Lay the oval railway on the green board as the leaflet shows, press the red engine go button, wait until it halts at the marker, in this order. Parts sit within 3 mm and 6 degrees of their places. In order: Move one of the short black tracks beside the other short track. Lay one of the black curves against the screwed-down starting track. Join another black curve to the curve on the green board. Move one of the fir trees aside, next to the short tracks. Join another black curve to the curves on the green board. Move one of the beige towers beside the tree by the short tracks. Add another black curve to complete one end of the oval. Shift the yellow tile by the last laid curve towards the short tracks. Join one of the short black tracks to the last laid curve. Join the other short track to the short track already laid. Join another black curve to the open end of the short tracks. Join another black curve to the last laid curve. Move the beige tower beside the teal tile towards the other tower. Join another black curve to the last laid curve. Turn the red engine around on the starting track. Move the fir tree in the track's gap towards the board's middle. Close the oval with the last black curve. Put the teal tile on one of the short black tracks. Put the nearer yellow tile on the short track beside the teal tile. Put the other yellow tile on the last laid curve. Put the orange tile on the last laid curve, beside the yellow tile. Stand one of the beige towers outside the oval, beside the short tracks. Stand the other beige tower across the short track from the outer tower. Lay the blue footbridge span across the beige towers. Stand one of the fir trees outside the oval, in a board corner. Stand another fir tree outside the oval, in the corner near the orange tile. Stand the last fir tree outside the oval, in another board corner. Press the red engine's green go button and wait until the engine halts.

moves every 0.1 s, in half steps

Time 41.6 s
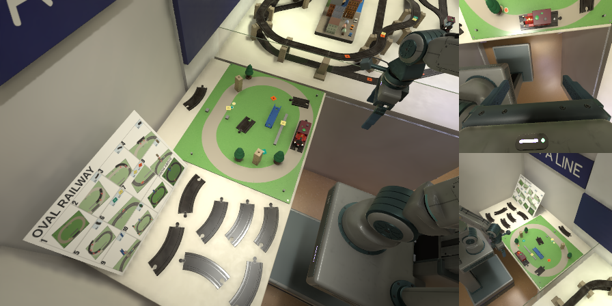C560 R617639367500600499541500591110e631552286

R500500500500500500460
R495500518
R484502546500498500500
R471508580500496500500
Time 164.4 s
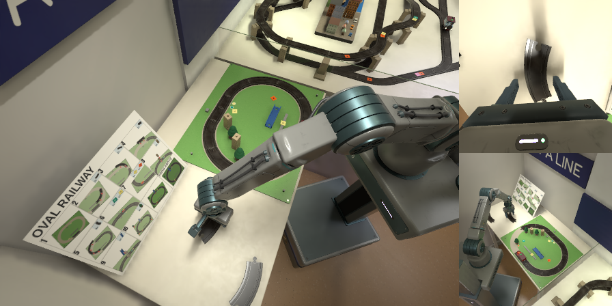C560 R496696300500600501412499547070e558576310

hold
hold
hold
hold
R497510501
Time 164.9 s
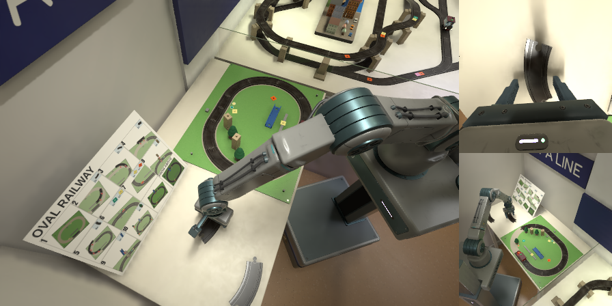C560 R496698300500600501412499547070e558577310

R497518501
R497524501
R498520499
R500516500
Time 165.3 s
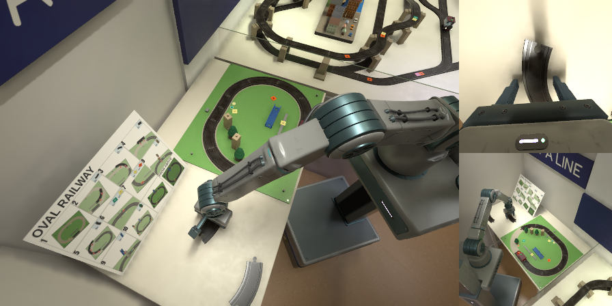C560 R495701300500600501412499547070e557580310

R500510500
hold
hold
hold
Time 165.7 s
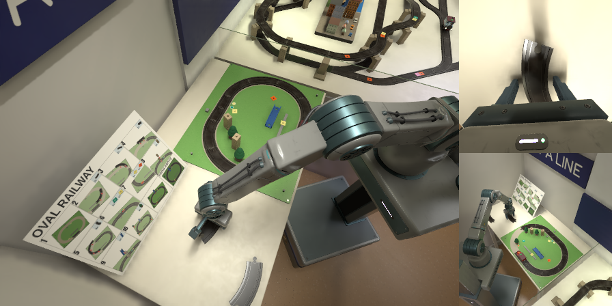C560 R495703300500600501412499547070e556581310

R500500500500500500472
hold
hold
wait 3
R504476505500502500500e509480496
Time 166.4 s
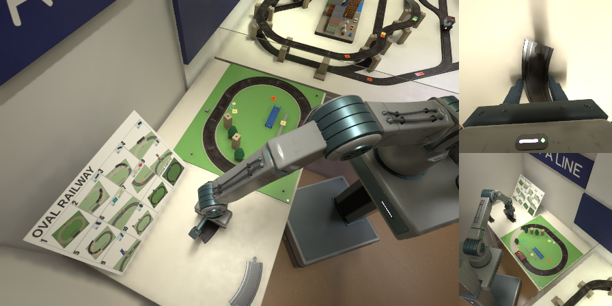C560 R495703300500600501412499547051e556581310

R511454513500508500500
R531440535500526500500
R552446560500544500500
R568458580500556500500
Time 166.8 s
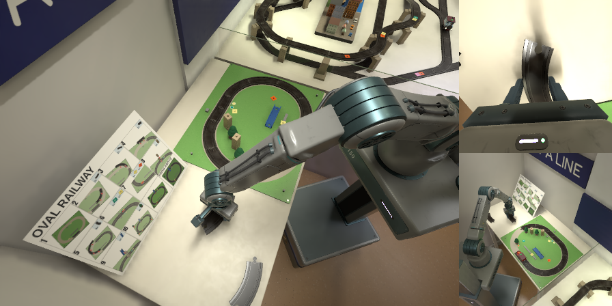C560 R501693306499600501421499561051e561570311

R576472591498562499500
R580488593498566499500
R579498594498566499500
R579508590500566500500
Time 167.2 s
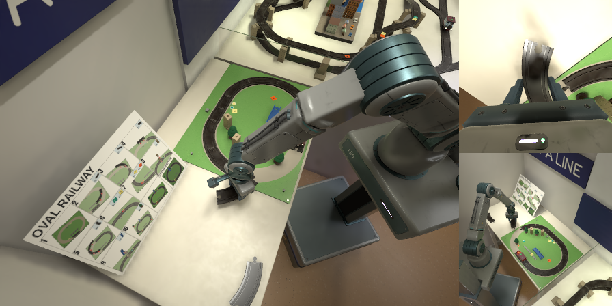C560 R517690324499600500456500590051e566558318

R575516588500562500500
R566522576500556500500
R555528563498546499500
R536532542501530498500
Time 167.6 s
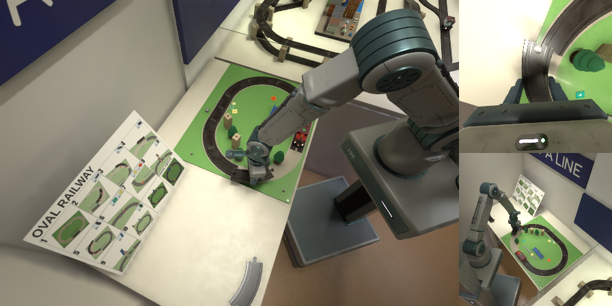C560 R529693338499600500490500600051e566555327

R523534526501516498500
R509522509
hold
R500500500
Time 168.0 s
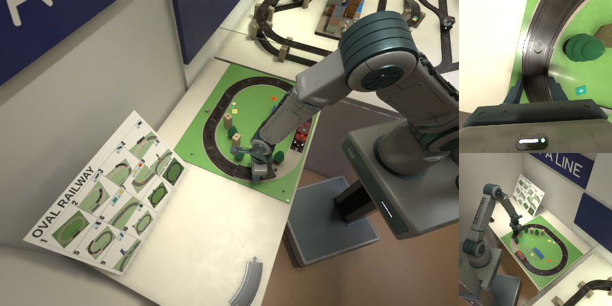C560 R533698343500600501501499600051e564558330

R500500500500500500500
hold
R500502500
R501506498500502500500
R504508497
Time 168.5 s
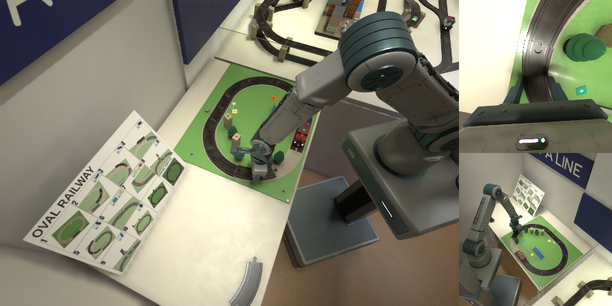C560 R533699343499600501501499600051e564558330

R503508499
R500508500
R500508500
R498508499
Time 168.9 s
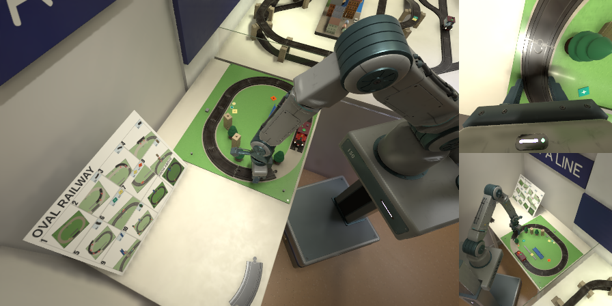C560 R533701343500600501502499600051e563560330

R499506502498500499500
R497504501
hold
hold
